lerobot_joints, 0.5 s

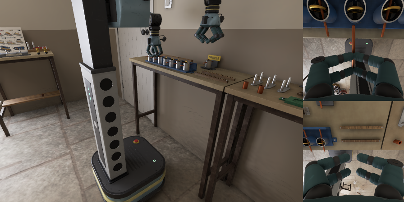R joints 105 73 -108 131 -89 84 -33, 364 -253 982, -1 1 -100, 0 -100 -1, 12, tips 19 -14 109, 19 14 109, -19 14 109, -19 -14 109. L joints 82 36 -107 132 -110 79 9, 286 79 882, -1 1 -100, 0 -100 -1, 0, tips 19 6 110, 19 -6 109, -19 -6 108, -19 6 109. Torso joints 729. Base. Camera -316 -757 1063, 51 74 -43, 82 -57 -1
{"right_j1.pos": 104.8, "right_j2.pos": 73.3, "right_j3.pos": -108.4, "right_j4.pos": 130.8, "right_j5.pos": -89.2, "right_j6.pos": 84.0, "right_j7.pos": -33.0, "right_grip.pos": 10, "right_thumb_x.pos": 18.6, "right_thumb_y.pos": -13.8, "right_thumb_z.pos": 108.9, "right_index_x.pos": 18.6, "right_index_y.pos": 14.0, "right_index_z.pos": 108.9, "right_middle_x.pos": -18.6, "right_middle_y.pos": 13.8, "right_middle_z.pos": 108.8, "right_ring_x.pos": -18.6, "right_ring_y.pos": -13.7, "right_ring_z.pos": 108.5, "left_j1.pos": 81.8, "left_j2.pos": 35.9, "left_j3.pos": -107.3, "left_j4.pos": 131.7, "left_j5.pos": -109.8, "left_j6.pos": 78.6, "left_j7.pos": 8.7, "left_grip.pos": 0, "left_thumb_x.pos": 18.6, "left_thumb_y.pos": 5.8, "left_thumb_z.pos": 109.6, "left_index_x.pos": 18.6, "left_index_y.pos": -6.2, "left_index_z.pos": 109.1, "left_middle_x.pos": -18.6, "left_middle_y.pos": -6.1, "left_middle_z.pos": 108.2, "left_ring_x.pos": -18.6, "left_ring_y.pos": 6.0, "left_ring_z.pos": 108.9, "t1.pos": 728.8, "forward.pos": 0.0, "left.pos": 0.0, "turn_left.pos": 0.0}

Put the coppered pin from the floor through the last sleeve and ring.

{"right_j1.pos": 104.8, "right_j2.pos": 73.3, "right_j3.pos": -108.4, "right_j4.pos": 130.8, "right_j5.pos": -89.2, "right_j6.pos": 83.9, "right_j7.pos": -33.1, "right_grip.pos": 10, "right_thumb_x.pos": 18.6, "right_thumb_y.pos": -13.9, "right_thumb_z.pos": 108.9, "right_index_x.pos": 18.6, "right_index_y.pos": 13.2, "right_index_z.pos": 108.9, "right_middle_x.pos": -18.6, "right_middle_y.pos": 13.0, "right_middle_z.pos": 108.8, "right_ring_x.pos": -18.6, "right_ring_y.pos": -13.1, "right_ring_z.pos": 108.5, "left_j1.pos": 78.3, "left_j2.pos": 34.4, "left_j3.pos": -110.2, "left_j4.pos": 128.5, "left_j5.pos": -115.0, "left_j6.pos": 75.8, "left_j7.pos": 8.9, "left_grip.pos": 0, "left_thumb_x.pos": 18.6, "left_thumb_y.pos": -3.3, "left_thumb_z.pos": 103.1, "left_index_x.pos": 18.6, "left_index_y.pos": 6.8, "left_index_z.pos": 99.1, "left_middle_x.pos": -18.6, "left_middle_y.pos": 7.7, "left_middle_z.pos": 95.3, "left_ring_x.pos": -18.6, "left_ring_y.pos": -7.0, "left_ring_z.pos": 96.9, "t1.pos": 728.8, "forward.pos": 0.0, "left.pos": 0.0, "turn_left.pos": 0.0}
